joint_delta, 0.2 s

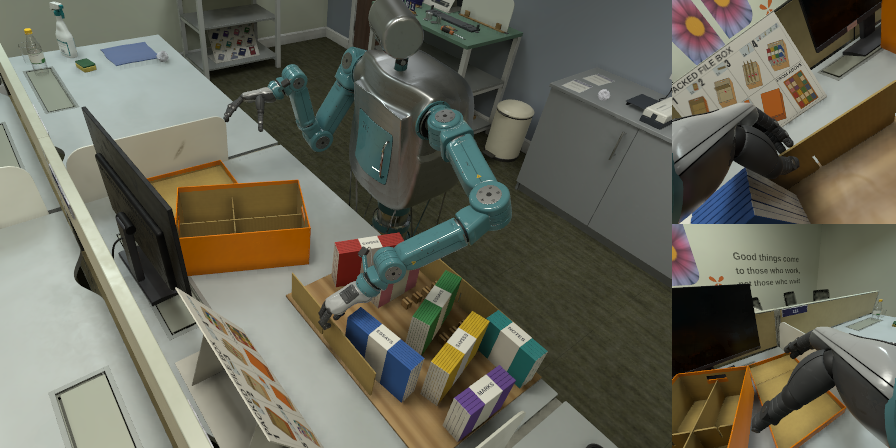R joints 27 6 -1 143 1 -102 61, 495 -222 1062, 56 45 -70, 71 -69 12, 96, tips 15 -12 123, 21 106 124, 4 106 125. L joints 80 78 -98 90 75 -23 32, 525 460 859, 9 -19 -98, -99 -12 -6, 16, tips 15 -31 124, 21 -62 126, 4 -62 125. Torso joints 294. Base. Camera 957 1132 1862, -40 -64 -65, -88 48 7

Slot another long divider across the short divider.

Rt500500500i500500500m500500500 L489493498492492513507491t501496499i500503499m500502499 B500500500
